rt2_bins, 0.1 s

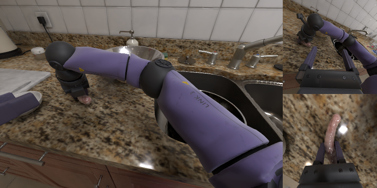R 530 -49 925, 42 -2 -91, -4 -100 0, 27. L 326 30 1079, 50 -86 -10, -81 -50 30, 68. Head -34 38. Camera 139 -47 1182, 65 -44 -62, -56 -83 0

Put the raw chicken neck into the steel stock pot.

0 128 128 128 128 128 128 178 128 128 128 128 128 128 0 128 128
